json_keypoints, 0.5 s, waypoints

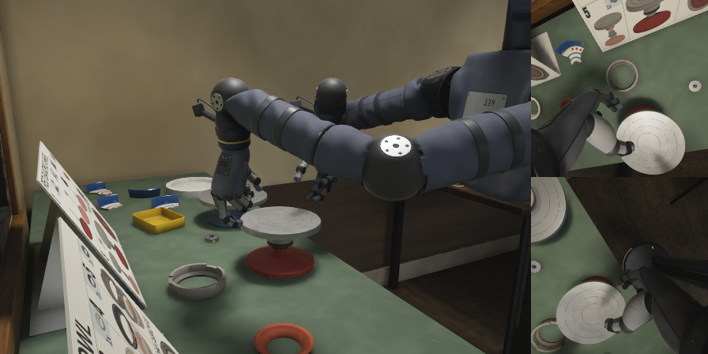R 430 -158 165, 55 45 -70, -55 -44 -71, 68, tips 15 5 124, 24 88 126, 6 88 125, -10 40 66, -22 39 60. L 580 -37 169, -51 -46 -72, -59 -42 69, 68, tips 15 -5 124, 24 -88 126, 7 -89 125, -10 -40 66, -21 -39 60. Base. Camera 644 800 434, -12 -96 -24, -99 12 0
{"right": {"points": [364.1, -211.7, 249.9, 454.0, -138.1, 196.8, 405.9, -177.3, 134.1], "thumb": [15.1, 5.1, 124.4], "index": [23.6, 88.4, 125.6], "middle": [6.1, 88.3, 125.3], "ring": [-9.9, 40.4, 65.8], "little": [-21.6, 39.4, 59.6]}, "left": {"points": [641.6, 18.7, 256.0, 554.0, -55.6, 199.9, 605.8, -18.4, 139.0], "thumb": [15.2, -5.1, 124.4], "index": [23.8, -88.2, 125.6], "middle": [6.5, -88.6, 125.3], "ring": [-9.9, -40.4, 66.1], "little": [-20.8, -38.9, 59.8]}, "base": [0.0, 0.0, 0.000]}

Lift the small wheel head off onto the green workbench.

{"right": {"points": [364.3, -210.8, 236.4, 454.1, -137.3, 182.9, 405.7, -176.3, 120.5], "thumb": [15.2, 4.9, 124.3], "index": [23.6, 87.8, 125.6], "middle": [6.5, 88.4, 125.3], "ring": [-10.0, 40.7, 66.0], "little": [-20.6, 39.0, 59.5]}, "left": {"points": [639.3, 18.3, 236.7, 550.2, -56.2, 183.2, 598.2, -16.5, 120.8], "thumb": [15.2, -5.0, 124.4], "index": [23.8, -87.5, 125.6], "middle": [6.3, -87.8, 125.3], "ring": [-10.0, -40.8, 66.1], "little": [-20.5, -38.8, 59.9]}}
